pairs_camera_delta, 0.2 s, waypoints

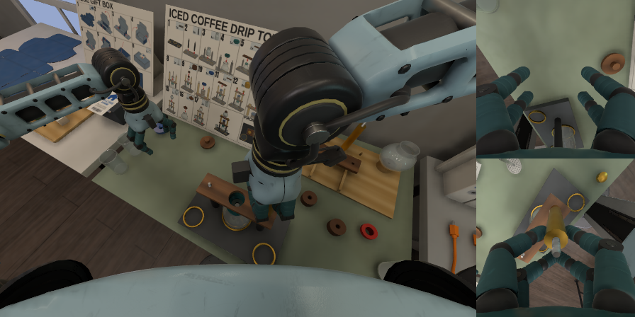R 45 68 328, 0 54 84, 18 83 -53, 18, tips 19 -16 130, 19 17 131, -19 6 127, -19 -4 126. L -239 -56 556, 0 53 85, 71 -60 37, 62, tips 19 39 131, 19 -39 131, -19 -39 131, -19 39 131. Base. Head 0 58. Camera 1334, 0 -53 -85

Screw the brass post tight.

R: position x=+2 y=-11 z=+6 rotation rx=+0.5 ry=+21.1 rz=+33.9 grip=-15 thumb thumb_x=-1 thumb_y=+30 thumb_z=-16 index index_x=+0 index_y=-43 index_z=-30 middle middle_x=+0 middle_y=-29 middle_z=-22 ring ring_x=+0 ring_y=+29 ring_z=-24 | L: position x=+0 y=+0 z=+0 rotation rx=+0.0 ry=+0.0 rz=+0.0 grip=+1 index index_x=+0 index_y=+0 index_z=+0 middle middle_x=+0 middle_y=+0 middle_z=+0 ring ring_x=+0 ring_y=+0 ring_z=+0 | base forward=+0 left=+0 turn_left=+0.0 | head pan=-0.1 tilt=-0.1
